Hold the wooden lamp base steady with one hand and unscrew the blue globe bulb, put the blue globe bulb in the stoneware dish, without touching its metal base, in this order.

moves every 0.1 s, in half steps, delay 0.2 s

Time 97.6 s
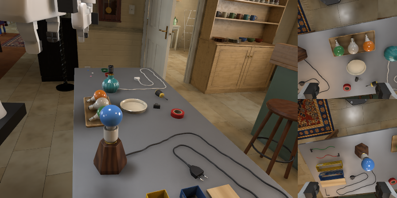C525 R457517334500600500485500599080e358463268 L444530431500600500485500599080e325463439

hold
R501504498503504503500 L501500496500510500500
R501510496508510507500 L504500493500524500500
R504520493518520515500 L513502479500550500500
R506532494530532523500 L522504461500578500500
R510544491537540529500 L532506443500596500500
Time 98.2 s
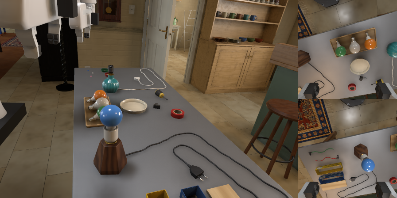C525 R458518334496600505491495599080e358463267 L444530429500600500499500600080e325463439

R509548492538542530500 L538508431500602500500
R512552496540544531500 L543510424500604500500
R513554498540544531500 L544510420500604500500
R515558501540544532500 L546512419500604500500
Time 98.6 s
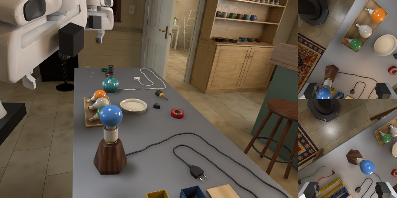C525 R460529333481590540529467590080e361463266 L453531414500600500576500566080e337463438

R515558505540544531500 L547514417498604499500
R517560506540544531500 L547514417498602499500
R516562508540544531500 L545516418498602499500
R518562510540544531500 L543518422499604497500
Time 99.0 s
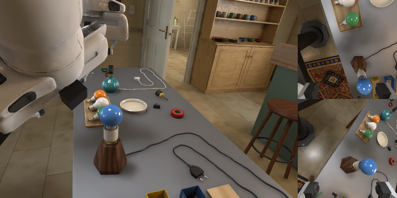C525 R463541333480571568561455565080e364463266 L462534397499600500600501499080e347466435

R520562511540544531500 L542522426499604497500
R519564513540544532500 L540524431500604500500
R518564515540544532500 L536524436500604500500
R517562518540544531500 L532526443498602499500
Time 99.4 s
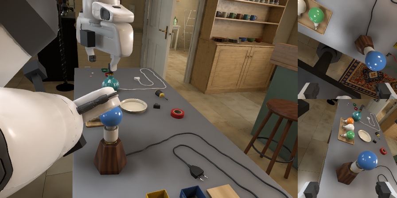C525 R467556336496539592590461521080e375466269 L473538378499600501558501419080e365473428

R517562518540544531500 L530528449498602499500
R518562521540544531500 L525530456498604499500
R518560521540544531500 L520534465498604499500
R514554520532534524500 L515532475499596497500
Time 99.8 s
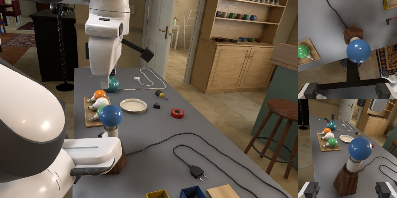C525 R471568340519515597597480484080e384469273 L479544367499600500490500400080e373479425

R511548518518520515500 L510530484500584500500
R508536515 L503522492500564500500
R504522512502502501500 L501514496498540499500
R503512505 L500508500500520500500
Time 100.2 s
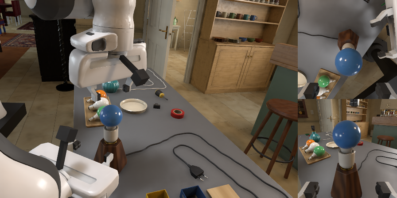C525 R474579344538500592592500462080e395475278 L482551362500600500427500432080e379484424

L500504500500506500500
hold
hold
R499500502 L500502500500500500489
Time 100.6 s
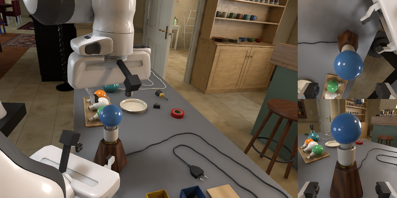C525 R475581345539500592592500461080e398478280 L482552362500600500418500443080e380485425

R503502509 L498510499
R508504520 L498522499
R511512531 L498534499
R512516540 L498540499
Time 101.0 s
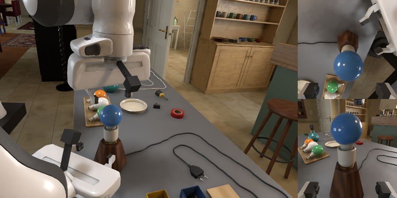C525 R475582347538500592592500462080e398478280 L481554362500600500418500443080e380485425

R513520542 L497542501
R516520539 L500540500
R516520535 L500532500
R513518532 L500526500
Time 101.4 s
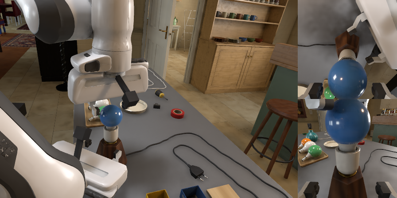C525 R479586356538500592592500462080e403483285 L481564362500600500418500443069e382486425

R508512522 L500516500
R504508512 L500510500
L498504499
hold
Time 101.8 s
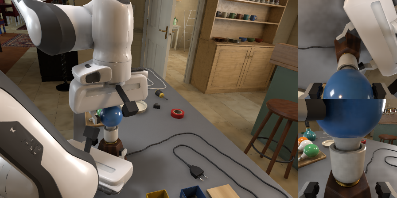C525 R481589361538500592592500462080e406486288 L481568362500600500418500443069e383487425

hold
R500500500500500500460 L500500500
R500500500500500500460
R500500500500500500460
hold
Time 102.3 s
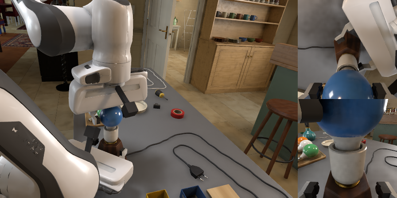C525 R481589362538500592592500462080e406486288 L481568362500600500418500443069e383487425

R500500500500500500460
R500500500500500500490
R500500500500500500490
R500500500500500500490
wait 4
L500500500500500500495
hold
hold
hold
L500500500500500500495
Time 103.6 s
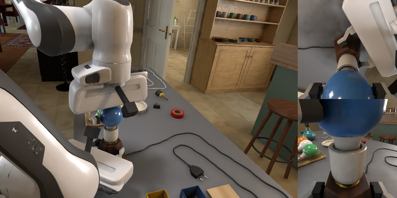C525 R481589362538500592592500462062e406486288 L481568362500600500418500443069e383487425

hold
L500500500500500500495
hold
L502500501500474500495
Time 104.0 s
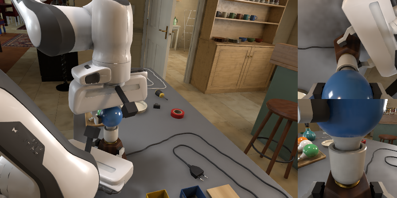C525 R481589362538500592592500462062e406486288 L481568362500600500418500443059e383487425

L502500501500428500500
L501500503500396500500
L499500502500390500504e488494479
L499500502500392500500
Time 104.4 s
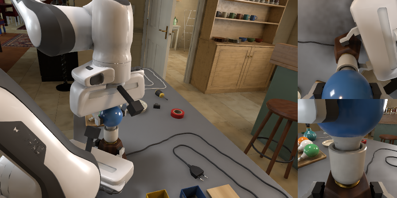C525 R481589362537500593593500463062e406486288 L481568362500600500444500417059e382487423

L500500500503392499500
L502500501502392501500
L502500501500392500500
L499500502501392498500
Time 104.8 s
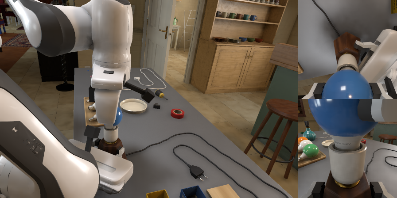C525 R481589362538500592592500462062e406486288 L481568362500600500517500401058e380486420

L500500500503392499500
L502500501502392501500
L502500501500392500500
L499500502500394500500
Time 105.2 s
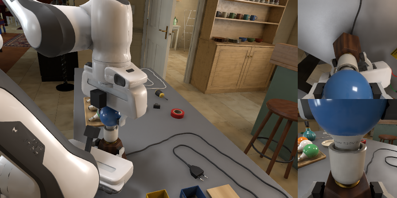C525 R481589362538500592592500462062e406486288 L481568362500600500586500449058e379486417

L500500500500394500500
L500500500500392500500
L500500500500392500500e492502480
L500500500500392500500
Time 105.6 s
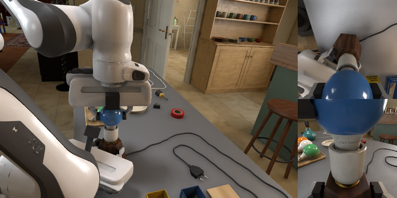C525 R481589362538500592592500462062e406486288 L481567362500600500595500532058e377486415

L500500500500392500500
L500500500500392500500
L500500500500392500500
L500500500500394500500
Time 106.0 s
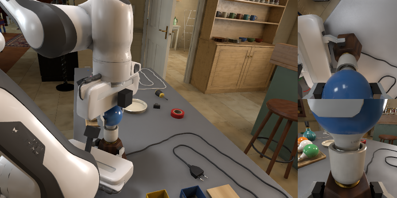C525 R481589362538500592592500462062e406486288 L481567362500600500537500593058e375486411

L500500500500394500500
L500500500500392500500
L500500500500392500500
L500500500500392500500
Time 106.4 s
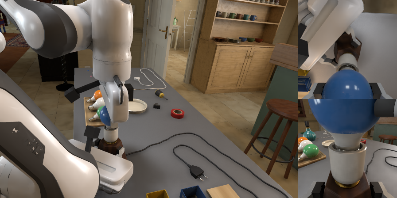C525 R481589362538500592592500462062e406487288 L481567362500600500454500589058e374486408

L500500500500392500500e490506480
L500500500500418500510
L500500500500464500500
hold
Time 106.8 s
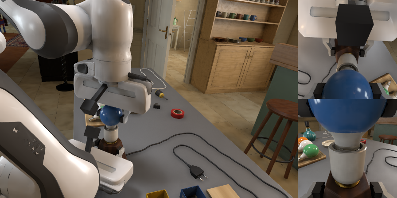C525 R481589362538500592592500462062e406486288 L481567362500600500401500515058e372487404

hold
hold
hold
L500500500500526500500
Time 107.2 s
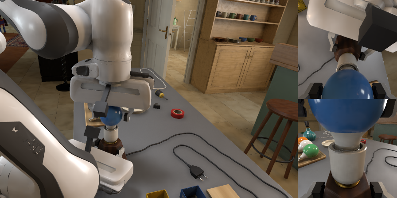C525 R481589362538500592592500462062e406486288 L481567362500600499400500507068e372487404

L500500500500572500500
L500500500500604500500
L500500500500612500500
L500500500500612500500
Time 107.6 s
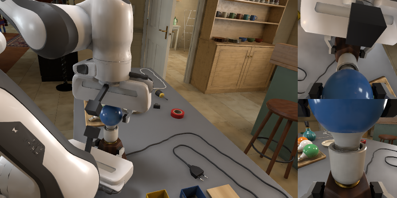C525 R481589362538500592592500462062e406486288 L481567362500600500406500533068e373487405

L500498500500610500500
L500500500500610500500
L500500500500610500500
L500500500500610500500
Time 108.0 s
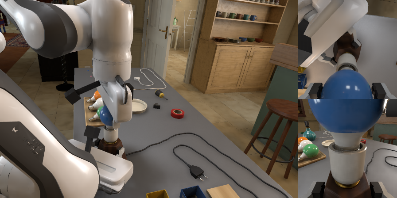C525 R481589362538500592592500462062e406486288 L481567362500600500466500594068e374486409

L500500500500610500500e504500508
L500500500500608500500
L500500500500608500500
L502500501500610500500
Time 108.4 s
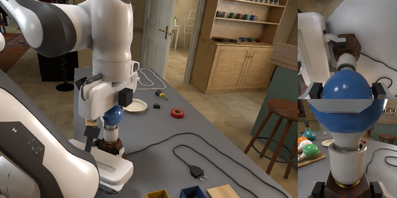C525 R481589362538500592592500462062e406486288 L481567362500600500551500586068e376486412

L502500501499610502500
L500500500499610502500
L499500502498608499500
L498500499498608499500
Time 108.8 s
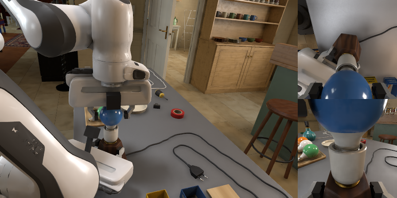C525 R481589362538500592592500462062e406486288 L481567362500600501599500516068e378486415

L500500500500610500500
L502500501500610500500
L500500500499610502500e506502508
L500500500499584502495
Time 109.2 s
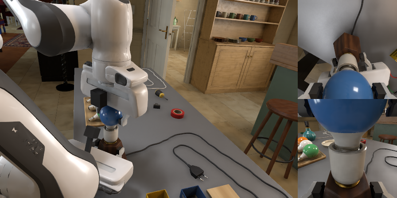C525 R481589362538500592592500462062e406486288 L481567362500600500567500426068e379486419

L500502500500536500500
hold
L499500497500498500495
hold
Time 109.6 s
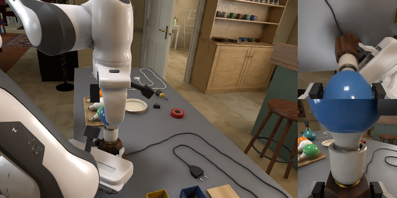C525 R481589362538500592592500462062e406486288 L481567362500600500524500403064e380486420

L500500500500498500495
hold
L500500500500500500495
L500498500500474500500
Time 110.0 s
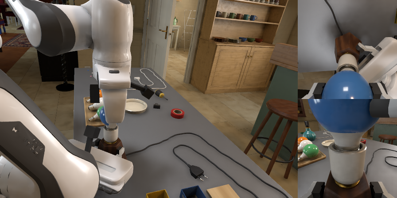C525 R481589362538500592592500462062e406486288 L481567362500600500525500403059e380486420

L500498500500426500500
L500498500500394500500
L500498500500388500500
L500498500501388498500
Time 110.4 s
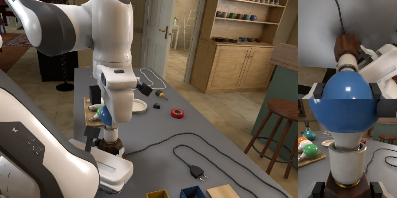C525 R481589362538500592592500462062e406486288 L481567362500600501550501414059e380486419

L500498500501388498500
L500498500500388500500
L500498500501388498500
L500498500501388498500
